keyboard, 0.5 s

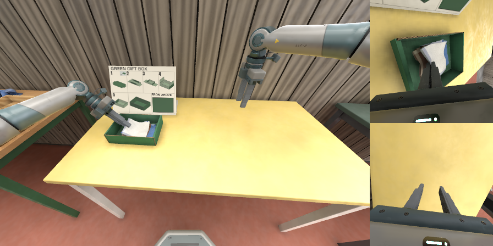R 279 326 527, 0 100 0, 0 0 -100, 49. L -311 455 493, 63 77 -5, 77 -63 -5, 3. Base. Head 0 41. Camera 507, 0 66 75, 100 0 0

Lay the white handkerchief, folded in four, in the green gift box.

L> d1 z2
